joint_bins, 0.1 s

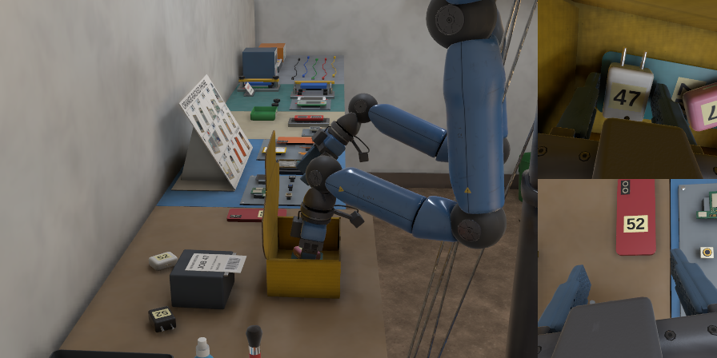R joints 8 -17 127 20 -73 -30, 460 -195 127, 62 25 -74, 38 -93 1, 86. L joints -17 -15 118 -5 -94 28, 368 149 30, 17 3 -98, 21 -98 0, 56. Torso joints 773. Base. Camera 32 1414 715, 29 -89 -34, -95 -30 -2

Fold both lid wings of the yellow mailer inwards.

128 128 128 128 128 128 234 127 128 130 127 126 128 152 128 128 128 128
